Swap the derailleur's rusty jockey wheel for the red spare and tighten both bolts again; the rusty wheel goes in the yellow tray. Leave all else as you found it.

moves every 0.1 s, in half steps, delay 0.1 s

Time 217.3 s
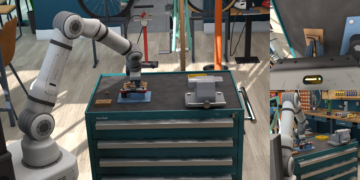C524 R492711751504587550493550414005e431611669

hold
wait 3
R500480498
R499458494
R498434484
R499424476500504502500
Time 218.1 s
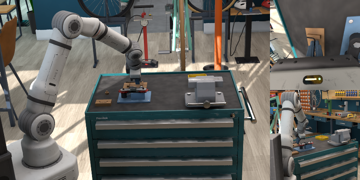C524 R492709751504587550493550414003e430610668

R502430468500520518500
R506448465500534534500
R510470467499544544500
R512486470500546546500
R511494472498546547500
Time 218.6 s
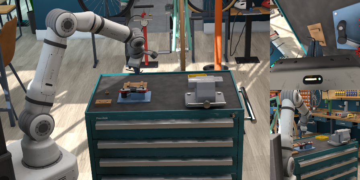C524 R493692743497587550465546418003e426607661

R511494472496546547500
R509492473494546549500
R509492473494546549500
R510494470492544549500
R508492471492542549500
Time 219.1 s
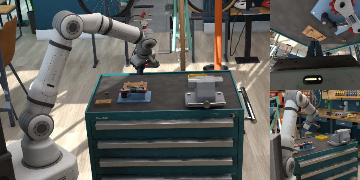C524 R496690735481584551420517443003e433609660

R507492473490542552500
R506492471488542552500
R508492471486540552500
R508490471486538552500
R506490471484538552500
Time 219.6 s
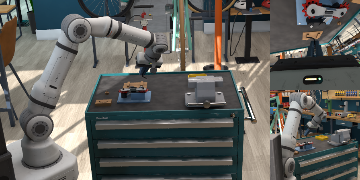C524 R498688729465577554407475474003e441612658

R504490471483536555500
R504490471483534555500
R506490471481532555500
R506488471481528555500
R506492471480526553500
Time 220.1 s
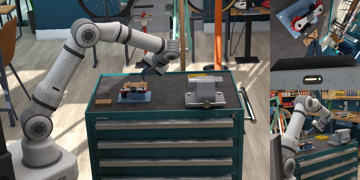C524 R500685720447562558431429514003e449617656

R503508475483520544500
R502524482488514534500
R501530492492506519500
R502528498
R498518500
